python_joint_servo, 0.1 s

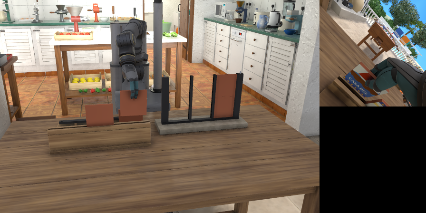R joints -15 19 -31 82 24 44 -23, 589 -53 983, 5 0 -100, 100 1 5, 4, tips 13 29 104, 20 45 105, 6 46 105. Torso joints 418. Base. Camera 1632 -156 1339, -92 18 -36, 19 98 1
arm.servo_j([-0.269, 0.324, -0.542, 1.440, 0.426, 0.764, -0.407])
arm.gripper.move(0.004)
arm.move_thumb(0.013, 0.029, 0.104)
arm.move_index(0.020, 0.045, 0.105)
arm.move_middle(0.006, 0.046, 0.105)
torso.move(0.418)
base.move(0.000, 0.000, 0.000)

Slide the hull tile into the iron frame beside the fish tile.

arm.servo_j([-0.348, 0.278, -0.569, 1.281, 0.305, 0.945, -0.247])
arm.gripper.move(0.000)
arm.move_thumb(0.014, 0.040, 0.101)
arm.move_index(0.018, 0.040, 0.102)
arm.move_middle(0.005, 0.040, 0.102)
